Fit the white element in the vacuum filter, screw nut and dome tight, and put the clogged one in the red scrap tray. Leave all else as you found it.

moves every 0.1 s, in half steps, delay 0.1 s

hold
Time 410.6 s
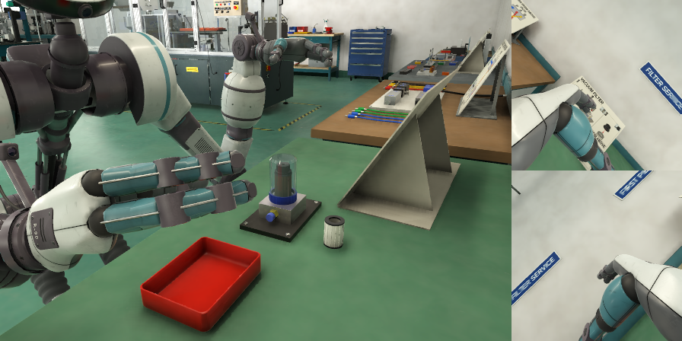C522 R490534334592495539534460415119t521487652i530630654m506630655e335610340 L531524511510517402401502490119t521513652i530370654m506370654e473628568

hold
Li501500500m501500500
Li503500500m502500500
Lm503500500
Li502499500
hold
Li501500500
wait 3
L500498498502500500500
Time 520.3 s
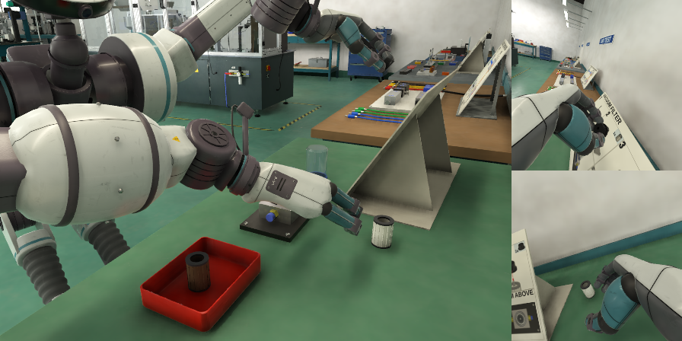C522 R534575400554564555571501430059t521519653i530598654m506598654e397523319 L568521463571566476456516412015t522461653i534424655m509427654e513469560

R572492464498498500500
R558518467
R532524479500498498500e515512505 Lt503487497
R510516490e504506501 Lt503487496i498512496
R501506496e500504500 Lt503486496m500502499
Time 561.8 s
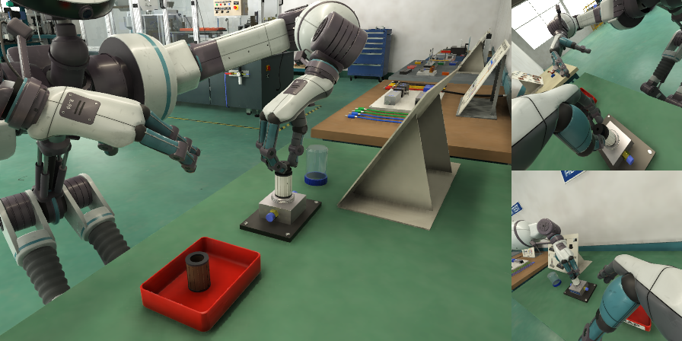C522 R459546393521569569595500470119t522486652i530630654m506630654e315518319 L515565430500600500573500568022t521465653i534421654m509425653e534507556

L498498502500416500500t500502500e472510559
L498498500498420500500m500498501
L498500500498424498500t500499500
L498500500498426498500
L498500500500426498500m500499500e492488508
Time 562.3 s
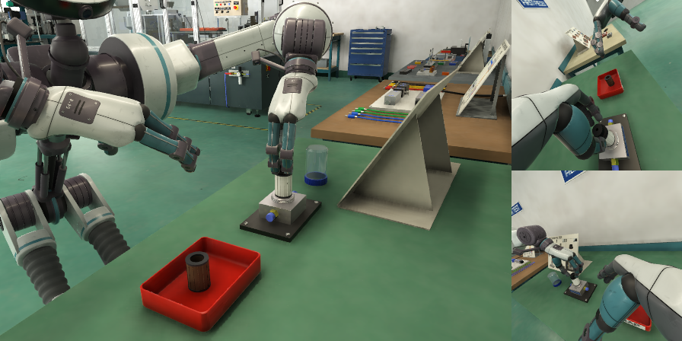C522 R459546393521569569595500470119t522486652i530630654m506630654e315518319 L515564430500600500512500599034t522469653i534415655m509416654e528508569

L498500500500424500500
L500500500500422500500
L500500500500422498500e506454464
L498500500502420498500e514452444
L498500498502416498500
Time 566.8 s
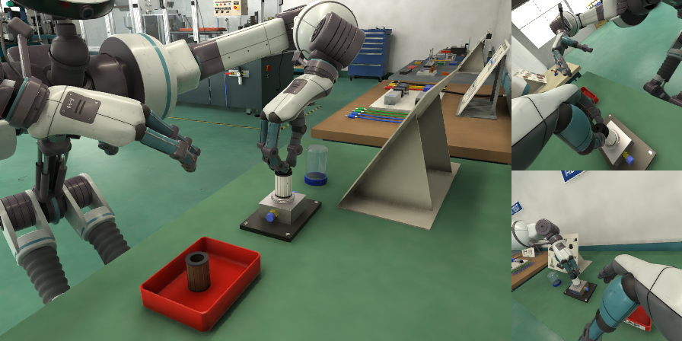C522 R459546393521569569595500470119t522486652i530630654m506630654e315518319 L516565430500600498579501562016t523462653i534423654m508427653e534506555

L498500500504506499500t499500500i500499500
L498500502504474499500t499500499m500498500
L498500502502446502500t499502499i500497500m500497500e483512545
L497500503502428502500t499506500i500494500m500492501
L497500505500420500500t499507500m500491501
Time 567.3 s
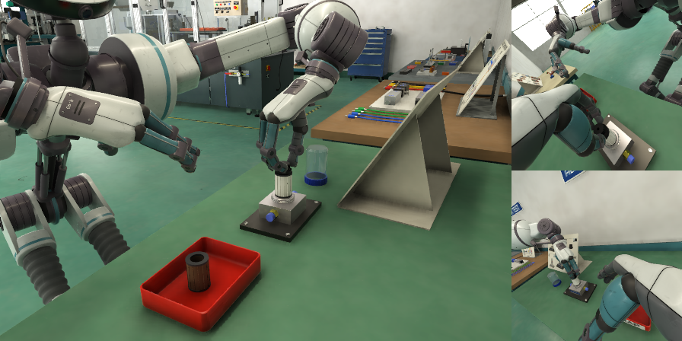C522 R459546393521569569595500470119t522486652i530630654m506630654e315518319 L516565429500600499579500562019t522464653i534422655m508426652e534506555

L498500502500416500500t500504500i499496500m501493501
L498500500500420500500t500501500m501496501e476510550
L498500500500424500500
L498500502500426498500i500499500
L498500502500426498500
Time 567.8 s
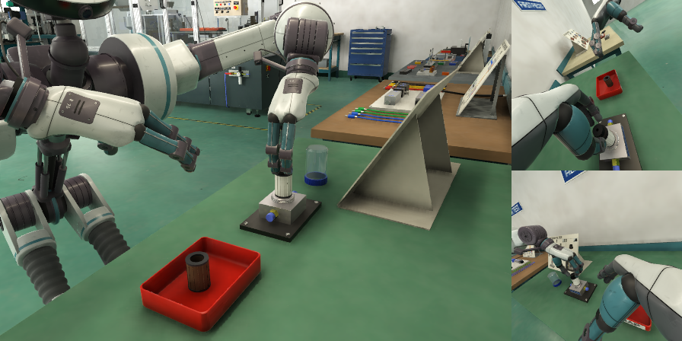C522 R458546393521569569595500470119t522486652i530630654m506630654e315518319 L515565430499600500515500599034t521470653i533415654m509415654e528507568

L496500501500426498500
L498502500502426498500e502470483
L498502500502424498500
L500502500502422498500e513454448
L500500500502416498500e521452428
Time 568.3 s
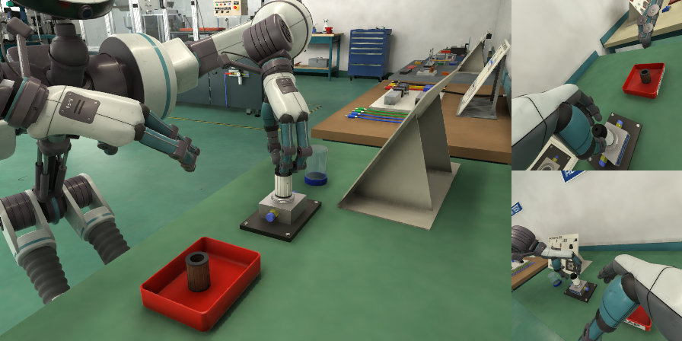C522 R458546393521569569595500470119t522486652i530630654m506630654e315518319 L515565430499600499451500587034t522470653i533415654m509415654e527501567

L498502500502410500500e524446405
L498502500504404499500
L498500500503398497500e509406363
L498498498505394497500
L498500498505392497500e496422349
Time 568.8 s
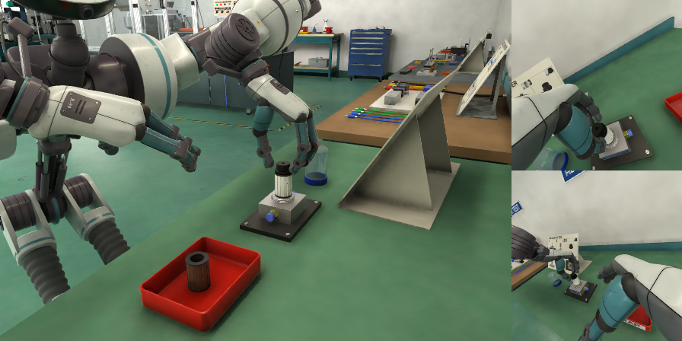C522 R459546393521569569595500470119t522486652i530630654m506630654e315517319 L515565431498600498403499526034t522470653i533415654m509415654e531485544

L500500498506390499500i500501500m500501500
L500500500506388499500t500496500i500504500m500505500e489456375
L498498500506392499500t500492500i500508500
L498500500506422499500t500490500i500504500m500505500e493484430
L500498500504456499500t500497500i500505500m500505500
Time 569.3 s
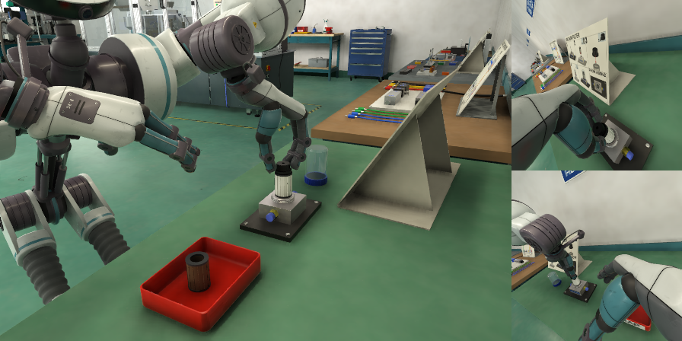C522 R459546393521569569595501470119t522486652i530630654m506630654e315518319 L514565430499600498423498436026t522466653i534419655m509419654e529472513

L500500502504482499500t500498500i500499500m500504500
Li500501500m500500499
Lt501493498i499503499m500501499
Lt501488497i499507498m499504498
L500500500500502500500t501492498i499505499m500503499
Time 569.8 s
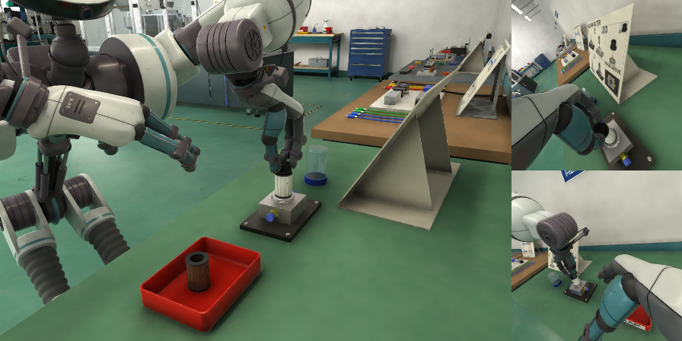C522 R458546393521569569595500470119t522486652i530630654m506630654e315518319 L514565430500600500437499422019t522462653i534421655m509423654e528471508

L500500500500516500500t501492498i499505499m500503499
L500500500500534500500i499506499
L502500500498566500500e509514549
L502500500498596500500m500504499
L502500500498612500500t501491498i500506498m500505498e514542612
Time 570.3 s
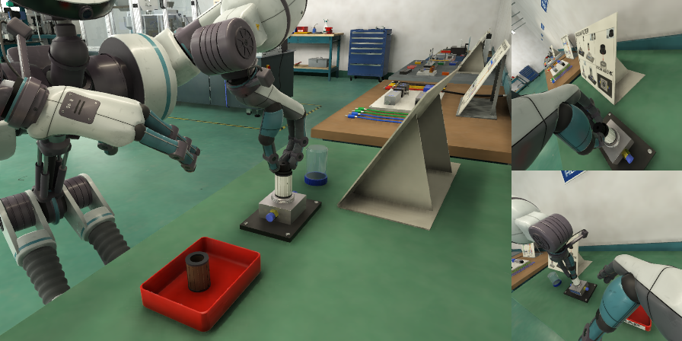C522 R458546393521569569595500470119t522486652i530630654m506630654e315518319 L514565430500600500420500440017t521460652i533421655m509423654e529471513

L502500500496612499500t502489497i500507498m500506498
L502500498496608501500t503488497i499507498m500507498
L502500498496606501500m499507497e503588645
L502500498496600501500
L502500498496594501500
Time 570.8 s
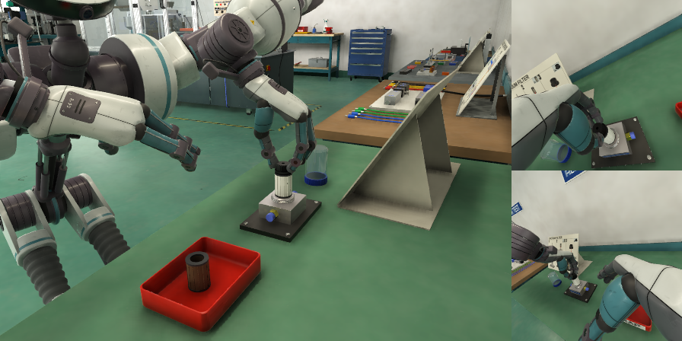C522 R459546393521569569595500470119t522486652i530630654m506630654e315518319 L515565431500600501405500531016t519460652i533423655m509423654e531486543

L500498498497590503500
L500498498497584503500
L499498496497580503500
L497498497496578501500
L497498497498576502500
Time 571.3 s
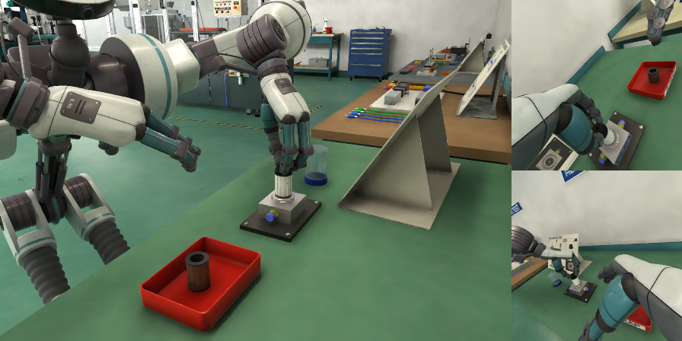C522 R459546393521569569595500470119t522486652i530630654m506630654e315518319 L515565430501600501455500589016t520460653i533423654m508424654e528505567

L497498497498572502500t505486496
L497498497498572502500
L498498498498574502500
L498498498500576502500m501501500
L497498497502578502500e525494456
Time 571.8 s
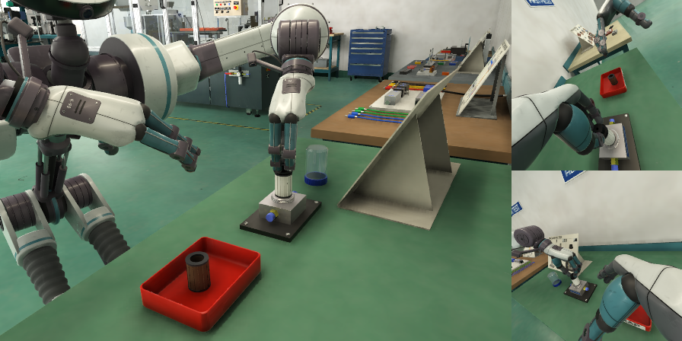C522 R459546393521569569595500470119t522486652i530630654m506630654e315518319 L516565430501600499519501598015t521461653i533423654m508427652e528509569

L497498497502584502500
L497500497502588502500t501488497
L497500497502574502500t500495499i500502499
L497498497502554502500t499500500i500501500m499500500
L498498498502530502500t499500500i500499500m500499500
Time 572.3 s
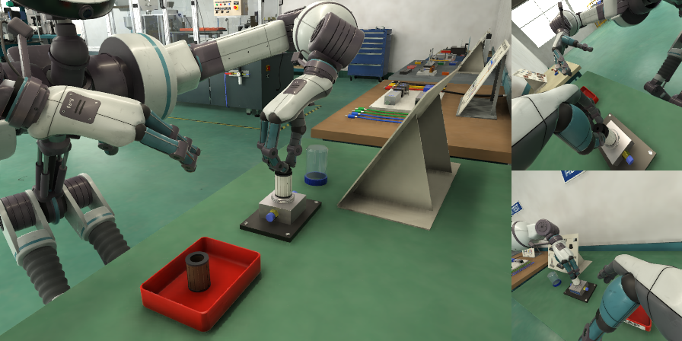C522 R459546393521569569595500470119t522486652i530630654m506630654e315517319 L516565430500600498578501563016t523461653i534423654m509427653e535507555

L498500500502510502500t499500500
L498500502504478499500t500500499i500499500m500498500
L498500502504450499500t500502499i500498500m500497500
L497500503502430500500t499506500i500494500m500492501e477516562
L497500503500420502500t499507500i500494500m500492501
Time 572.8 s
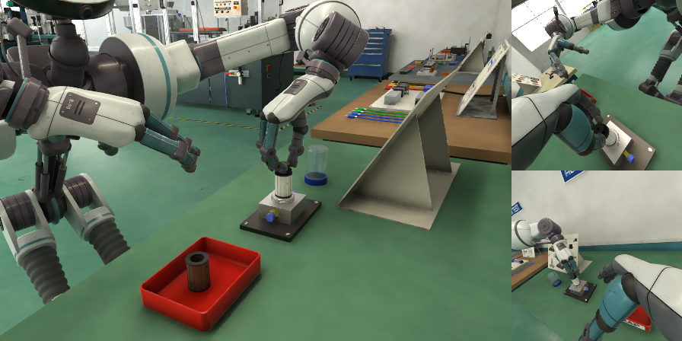C522 R459546393521569569595500470119t522486652i530630654m506630654e315518319 L516565429500600500576500565020t522464653i534420655m509425653e534506555

L498500502500416500500t499504500i500496500m500493501
L498500502500418500500
L497500503500422500500
L497500503500426500500e485502526
L498502500500426498500
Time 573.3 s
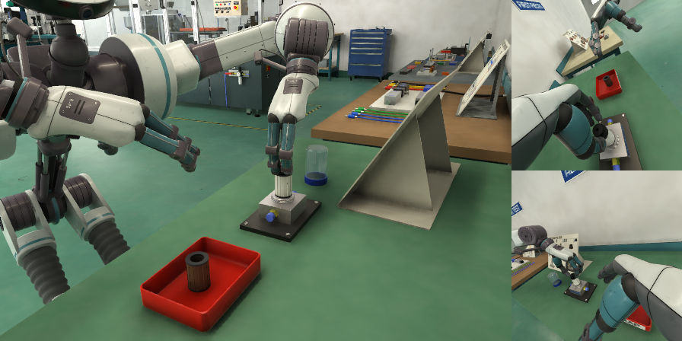C522 R458546393521569569595500470119t522486652i530630654m506630654e315518319 L515565430499600500515500599034t521469653i534415655m509415654e528508568

L500502500500426498500
L498500500500424498500
L498500502502422498500e506456470
L498502500502420498500e515456448
L500502500502418500500
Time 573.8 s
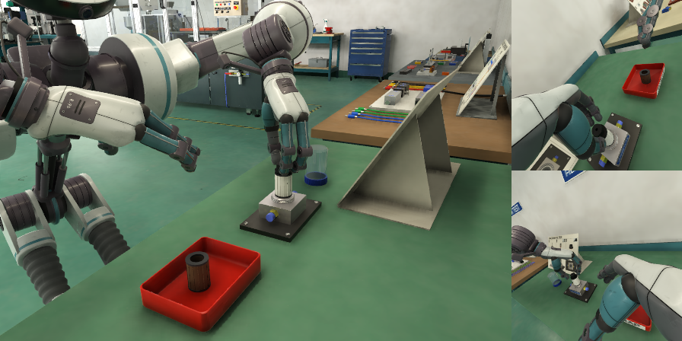C522 R458546393521569569595500470119t522486652i530630654m506630654e315518319 L515565430499600499451500587034t521469653i534415655m509415654e527503567

L500502500502412500500
L498500500503408497500e512406385
L496500499505402497500
L498500498505396497500
L500500500506390499500e494420350
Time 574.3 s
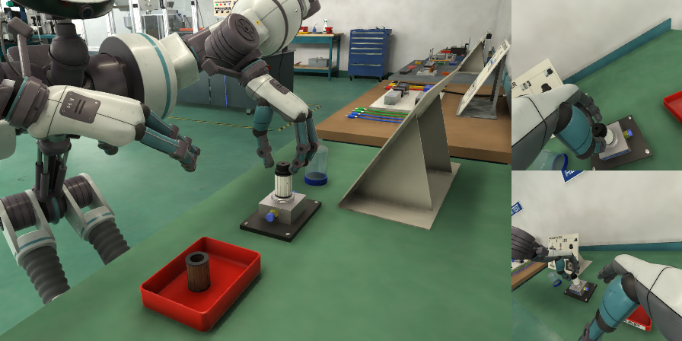C522 R459546393521569569595500470119t522486652i530630654m506630654e315517319 L515565430498600498404499528034t521469653i534415655m509415654e530485544

L498500500506388499500t500499500i500502500m500501500
L498500500506388499500t500496500i500505500m500504500e488456372
L498500500506392499500t500492500i500505500m500507500
L498500500506420499500t500491500i500505500m500504500
L500498500506452499500t500497500i500501500m500504500e497492458
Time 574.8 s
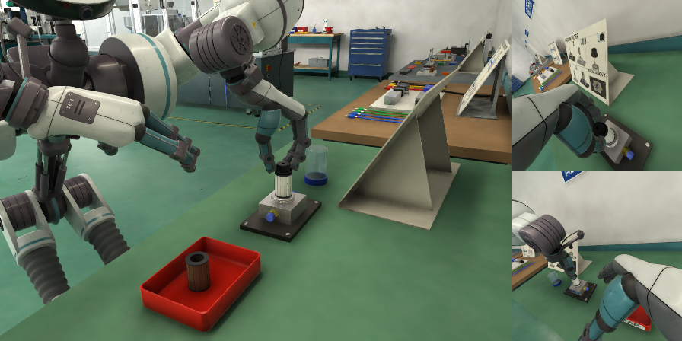C522 R458546393521569569595501470119t522486652i530630654m506630654e315518319 L514565430499600498422498437026t521465653i534419655m509419654e528471513

L500498500504480499500t500497500m500504500
Lt500499500i500502500m500501500
Lt501493498i499505499m500501499
Lt501491497i499506498m500502498
Lt501496499i499503499m500501500
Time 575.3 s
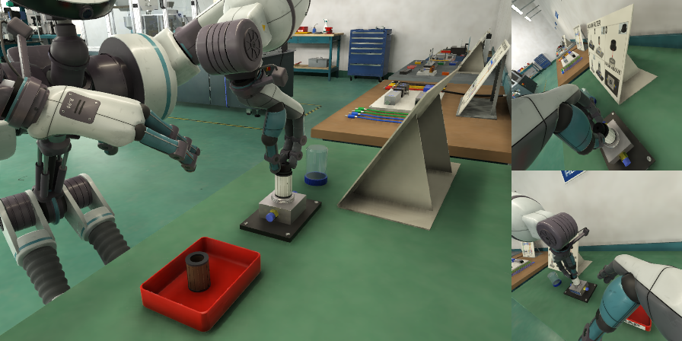C522 R458546393521569569595500470119t522486652i530630654m506630654e315518319 L514565430500600500437500422018t521461653i534421655m509423654e528469508

L500500500500514500500t501495499i500504499m500502499
L500500500500532500500t501493498
L500500500498564500500t501492498i499505499m500503499
L502500502498592500500t501491498i499506499m500504499e511524579
L502500502498610500500i499507498m500505498
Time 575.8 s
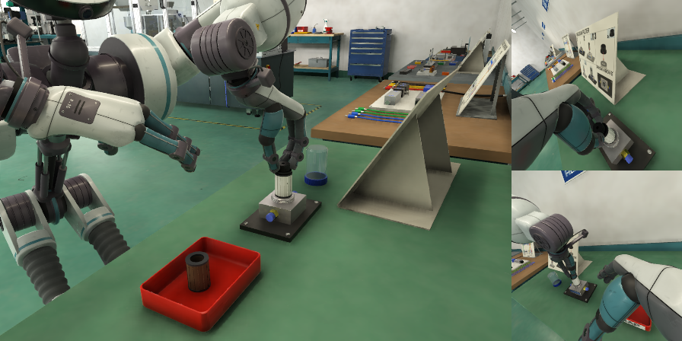C522 R458546393521569569595500470119t522486652i530630654m506630654e315518319 L514565430500600500421500439017t521460652i534422655m509422654e528470512

L502500500498612500500t502490498i499508498m500506498
L502500498496610501500t502488497m500507498e510574641
L502500498496606501500t503487496m500507497
L502500500496600501500
L502500498496594501500
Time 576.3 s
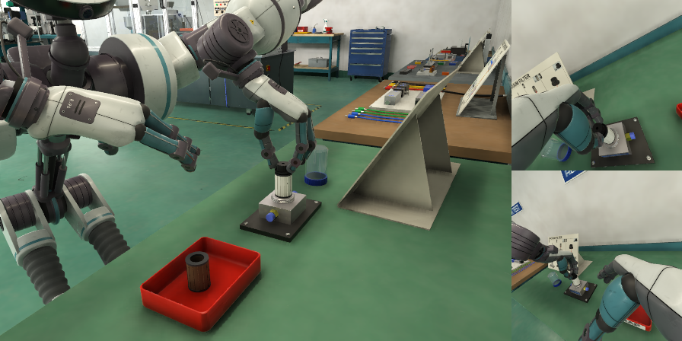C522 R459546393521569569595500470119t522486652i530630654m506630654e315518319 L515565431500600501404500530017t519460653i534423655m509423654e530484543

L502500498497590503500
L500498498497586503500
L499498496497580503500
L497498497496578501500
L497498497498576500500
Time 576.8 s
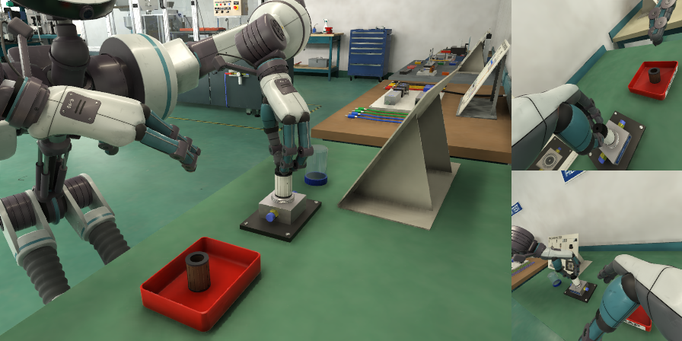C522 R459546393521569569595500470119t522486652i530630654m506630654e315518319 L515565430500600501454500589017t519460653i533423655m509423654e528503566

L497498497498574502500t505486496
L497498497498572502500
L498498498498574502500
L498498498500576502500m500502500e519504467
L497498497502578502500
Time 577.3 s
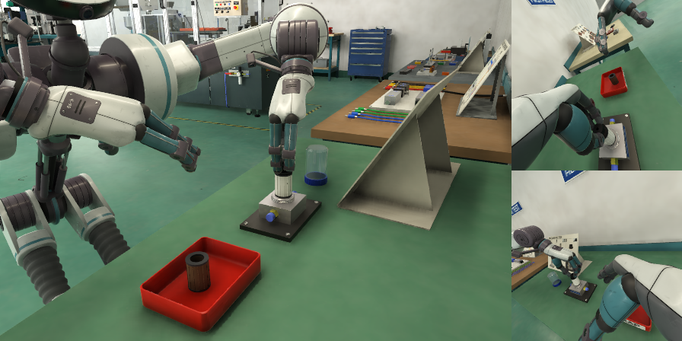C522 R459546393521569569595500470119t522486652i530630654m506630654e315518319 L516565430501600499518501598015t521461653i533423655m509426653e528509569

L497500497502582502500
L498498498502588502500t503487497i499506498
L498498498502576502500t501494499i500503499m500501500
L497500497502558502500t499501500i500501500m500500499
L496498499502532502500t499501500i499500500m500499500
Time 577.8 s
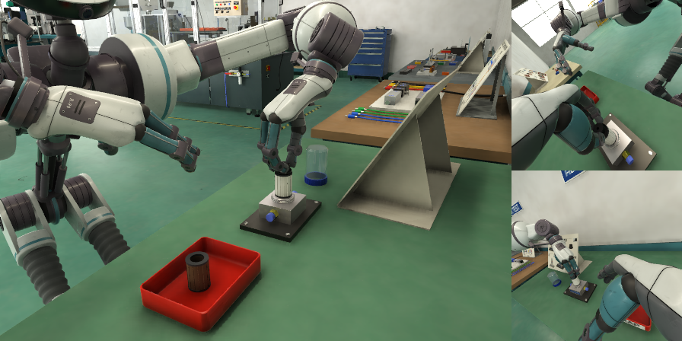C522 R459546393521569569595500470119t522486652i530630654m506630654e315518319 L516565430501600498577501563016t522461653i534422655m509426653e534507555

Li499500500
L498500502504482501500t499500499i500499499m500498500
L498502502504452501500t500501499i500498500m500497500
L498500502502430500500t500505499i500494500m500493500e477514562
L497498503500420500500t500508500i500494500m500492501
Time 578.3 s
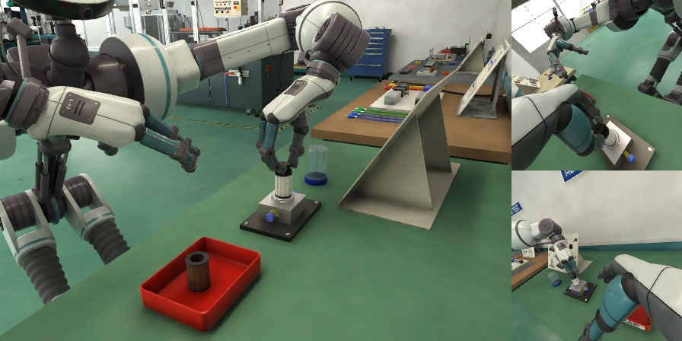C522 R459546393521569569595500470119t522486652i530630654m506630654e315518319 L516565429500600500577500564021t521464653i533421654m509424653e534506554

L497500503500416500500m500494501
L498500502500418500500t500502501m500496501
L498500502500422498500
L498500500498426498500t500498500e484502528
L498500500500426498500
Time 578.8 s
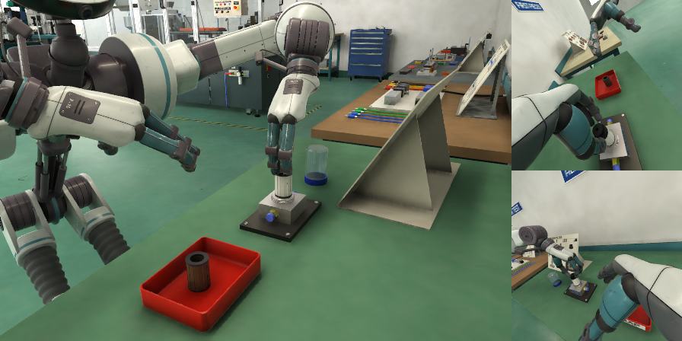C522 R458546393521569569595500470119t522486652i530630654m506630654e315518319 L515565430499600501517500599035t521470653i533415654m509415654e528507568

L498500500500426500500t500499500
L498500500500424498500e499472486
L498502500502424498500
L500500502502422498500e512456452
L500500500502418498500
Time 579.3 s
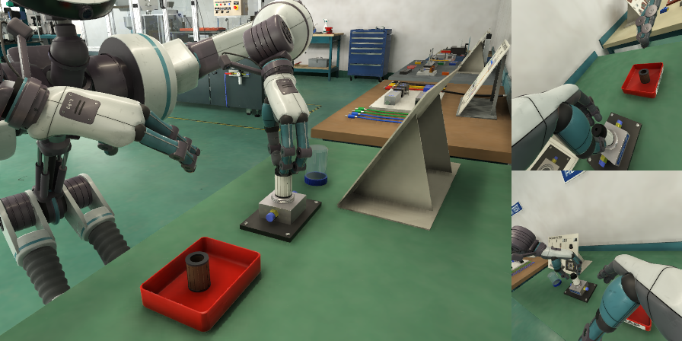C522 R458546393521569569595501470119t522486652i530630654m506630654e315518319 L515565430499600500453500588034t521469653i533415654m509415654e527502567

L498502500502412498500e515422409
L498502498503408497500
L498500498504402499500e506404366
L498500498504396499500
L498500498504392499500
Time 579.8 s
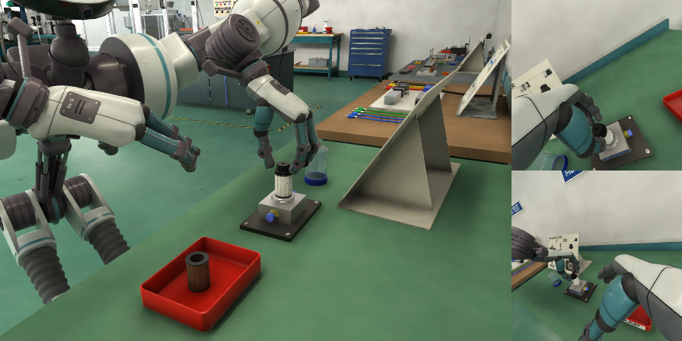C522 R459546393521569569595500470119t522486652i530630654m506630654e315517319 L515565430498600498405499530034t521469653i533415654m509415654e530484545

L498500498505390497500t500499500m500501500e489432353
L498498498506388499500t500496500i500504500m500504500
L496500501506390499500t500495500i500507500m500505500e488468388
L498498500506416499500t500496500i500505500m500505500
L498500500506450499500t500496500i500505500m500505500
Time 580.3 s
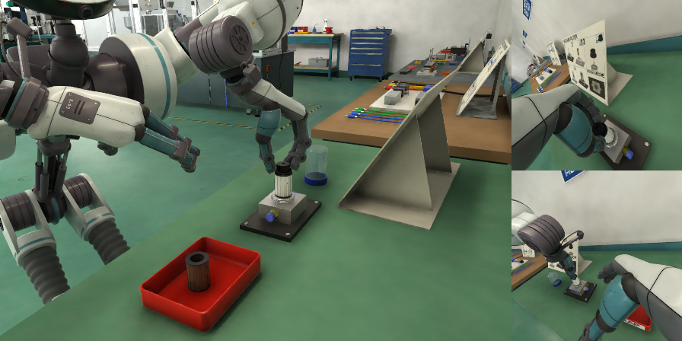C522 R458546393521569569595500470119t522486652i530630654m506630654e315517319 L514565430499600497421498439027t521466653i533419655m509418654e527469513

L500498500504478499500t500496500i501500500m500505500
L498500502t500496500i500499500
Lt500499499i500502499m500501499
Lt501494498i499505499m499503498
Lt501492498i499506499m499504498
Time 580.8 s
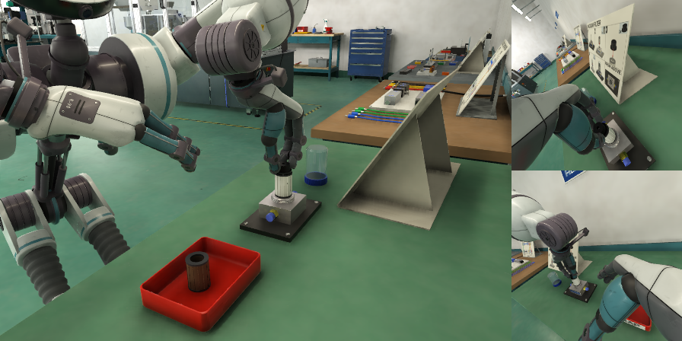C522 R458546393521569569595500470119t522486652i530630654m506630654e315518319 L514565430500600499437500422020t521462653i534421655m509423655e526467507

L500500500500512502500t501491498
L500500498500528500500t501491498i499506499m500505499e506508519
L502500500498560500500m500505498
L502500500498592500500t501491498i499507498m500506498
L504500499498610500500t501489497i499508498e515538605
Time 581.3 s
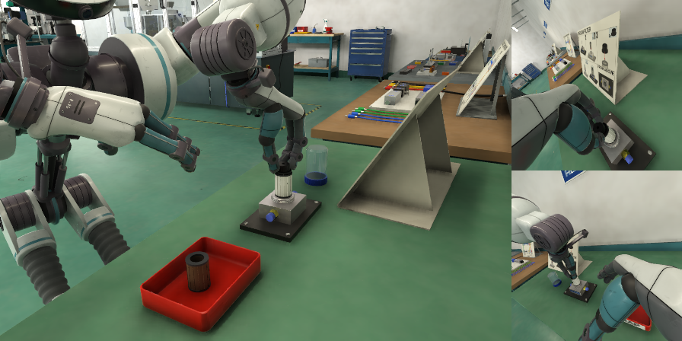C522 R458546393521569569595500470119t522486652i530630654m506630654e315518319 L514565430500600500423500437017t521460653i534422655m508423654e527469511

L502500498498614500500t502488496m500507497
L502500498496610501500t502487497m500508497
L502500498496606501500
L501500496496600501500
L501500496496596501500
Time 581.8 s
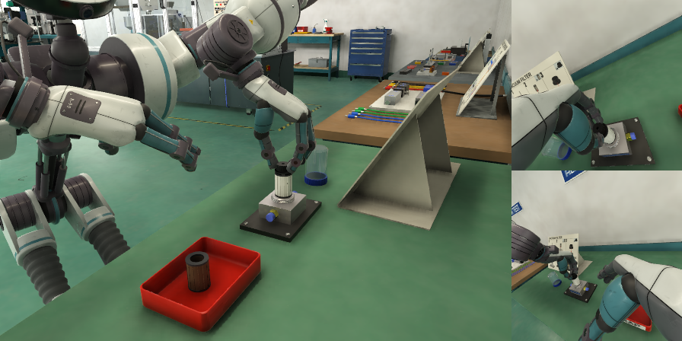C522 R459546393521569569595500470119t522486652i530630654m506630654e315518319 L515565431500600501404500528017t520460653i534423655m508423655e530482542

L499500496497592503500t505488496i499506498m500507497
L499500496497586503500t505489497i499505498m500506497
L499500496497580503500t505490497
L498498498497576503500t504489497
L498498498497574503500t504486496i499506499m500506498
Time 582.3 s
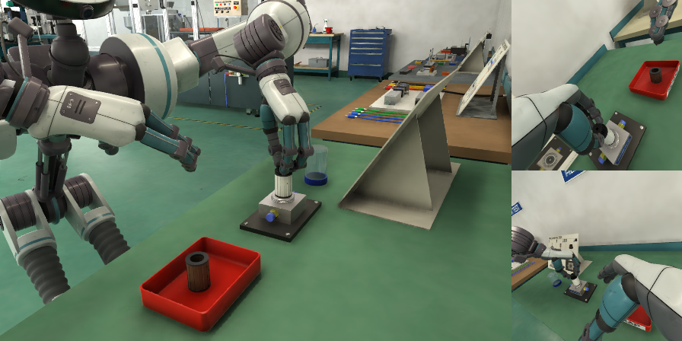C522 R459546393521569569595500470119t522486652i530630654m506630654e315518319 L515565430501600501453500588017t520462653i533424654m508424654e527501566

L498498498498574502500t503485496
L497498497498570502500i499506498e507522496
L497498497498552502500
L498498498500534502500t503486496
L498498498500526502500
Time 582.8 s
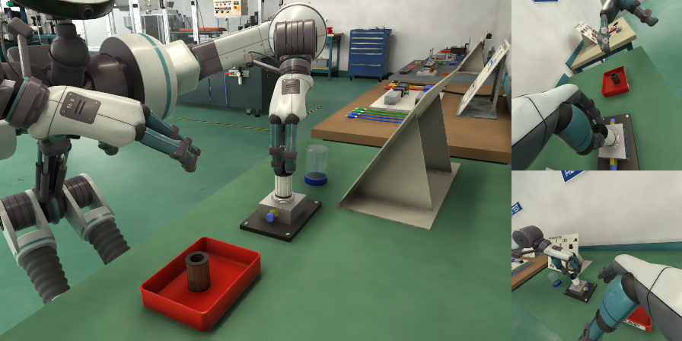C522 R459546393521569569595500470119t522486652i530630654m506630654e315518319 L516565430501600499511501599017t521462653i533424654m508425654e527509569

L498498498500524502500
L498498498500524502500
L498498498502524502500
L498498498502526502500
L496498499502526500500
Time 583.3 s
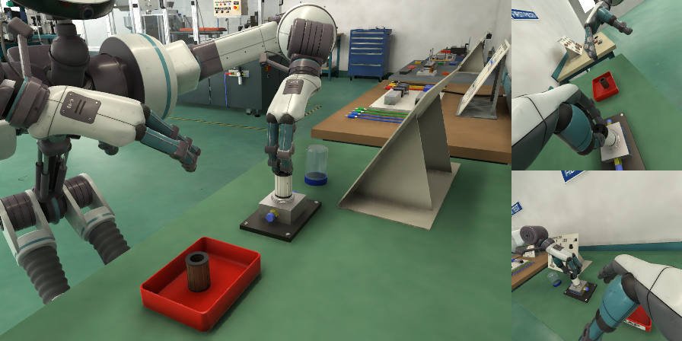C522 R459546393521569569595500470119t522486652i530630654m506630654e315518319 L516565430500600499533501595017t522462653i533424654m508425654e529509567

L498498498502526500500
L498498500502546500500
L498500498502572500500
L498500498502580502500t501492498i500504499m500503499
L498498498502564502500t500499500i500501500m500501500
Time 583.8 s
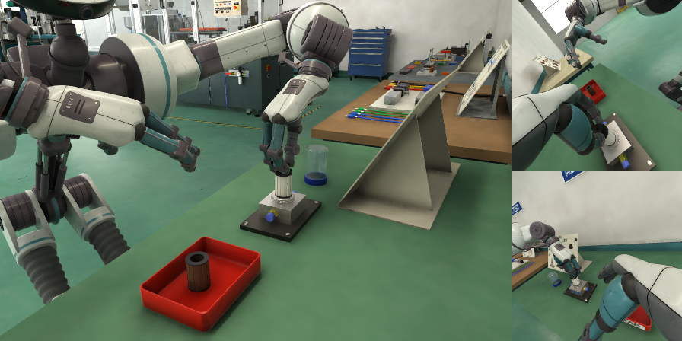C522 R459546393521569569595500470119t522486652i530630654m506630654e315518319 L516565430501600499559501581017t522461653i533423654m508425654e532507559

L498498498502540500500t500501500i500499500m500499500
L498500500502516500500
L498500502502490500500t500501500i500499500m500498500
L500500502502460502500m500498500
L500500502502436500500t500504500i500496500m500495500e479514556
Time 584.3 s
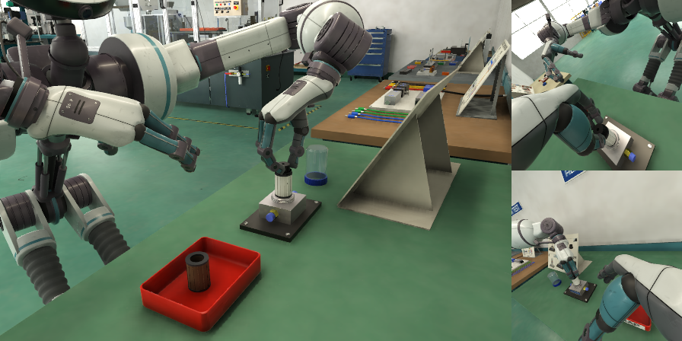C522 R458546393521569569595500470119t522486652i530630654m506630654e315518319 L515565430500600499584501554020t522464653i533422655m509424654e535505552

L498500502502424500500t500507499i500494500m500492500
L498500502500418500500t500505500i500494500
L498498502498420500500t500502500
L498500502498424500500
L498500502500428498500t500499500e482502532
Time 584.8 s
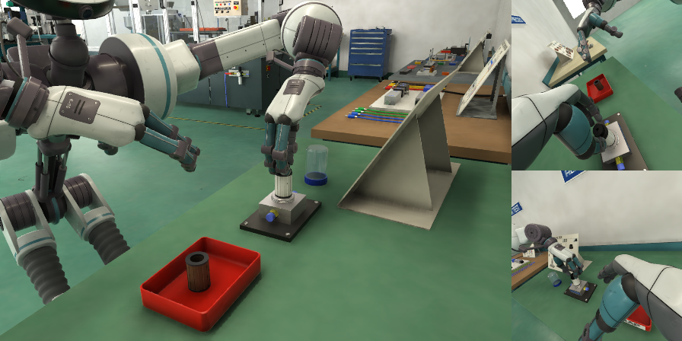C522 R458546393521569569595500470119t522486652i530630654m506630654e315518319 L515565430499600500535500594034t522470653i533415655m509416654e529507565

L498502500500428498500
L498500500500428498500
L498500500500428498500
L500500500500426498500e501468477
L500502500502422498500
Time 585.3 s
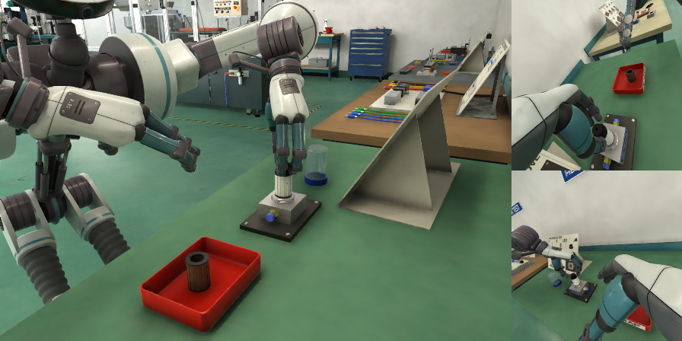C522 R459546393521569569595500470119t522486652i530630654m506630654e315517319 L515565430499600500473500596034t522469653i533415655m509415654e526504569

L500500500502420498500e514450444
L498500500502416498500e522454424
L498502500502408500500e525444398
L498502498502402498500
L497500497503398497500e508406357
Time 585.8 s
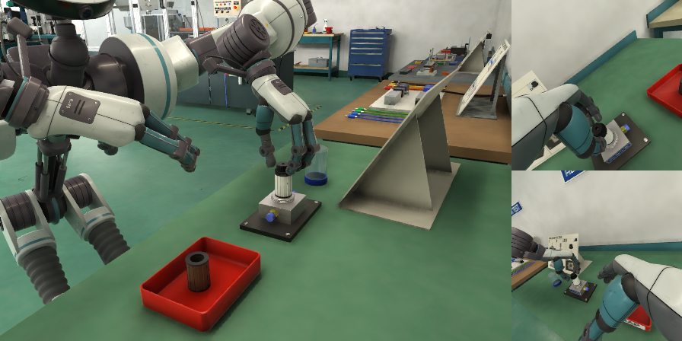C522 R458546393521569569595500470119t522486652i530630654m506630654e315518319 L515565431498600499416499554034t522469653i533415655m509415654e530493554

L497498497503394497500
L498498498504390499500
L498500500506388499500t500497500i500503500m500502500e490442361
L498500500506388499500t500494500i500505500m500504500
L498500498506400499500t500495500i500505500m500504500e491476404
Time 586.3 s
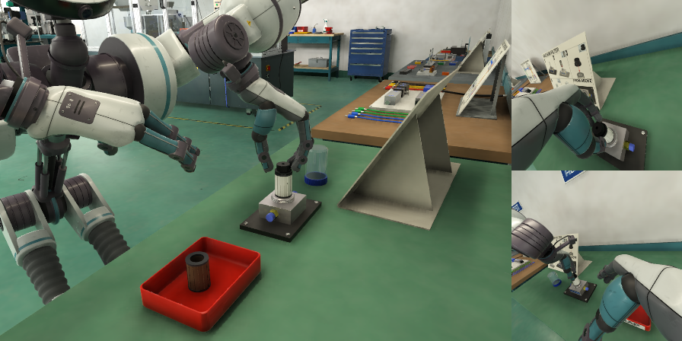C522 R458546393521569569595500470119t522486652i530630654m506630654e315517319 L514565430499600498407498464032t522469653i533416655m509416654e530474521

L498500498506432499500t500496500i500505500m500504500
L500500500504466499500t500496500i500505500m501504500
L500498500502488500500t499496500i500500499m501504500
Lt499500500i500502499m500499500
Lt500496499i500504499m499502499
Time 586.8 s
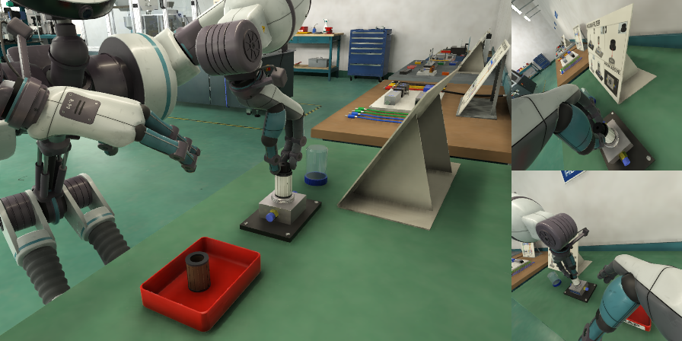C522 R459546393521569569595500470119t522486652i530630654m506630654e315518319 L514565430500600499437499422020t522462653i534421655m509422655e529471508

L500500500t501491497i499507499m499504498
L500500500500506500500t500495498i499505499m500502499
L500500500500520500500t500495498m500502499
L500500500500542500500t501493498i499506498e506510527
L502500500498576500500t501492498m500503499
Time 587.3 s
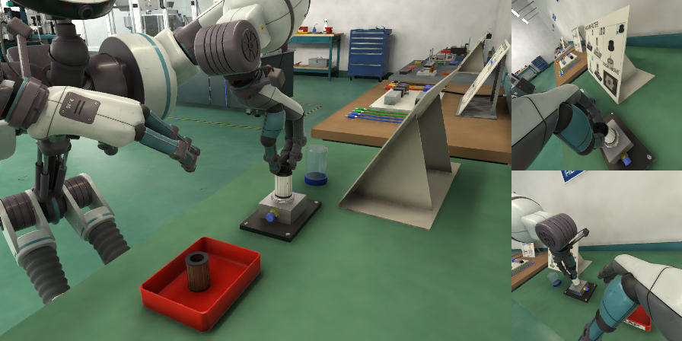C522 R459546393521569569595500470119t522486652i530630654m506630654e315518319 L514565430500600500433500426018t521461652i534422655m509423654e529471509

L502500500498602500500t501492498
L502500500498612500500t502491497i499507498m500505498e513544618
L502500500496612501500t503489497i499507498
L504500499496608501500t503489497i499508498m500506498
L502500498496604501500i499507498
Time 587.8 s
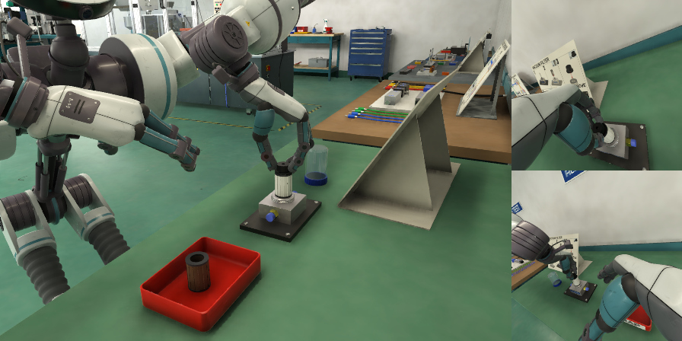C522 R458546393521569569595500470119t522486652i530630654m506630654e315518319 L514565430500600501400500490017t520460652i534422654m508422654e531479531

L502498498496598501500t504488497
L502498498496594501500
L502498498496588501500
L500498498497582503500
L499498496497578503500
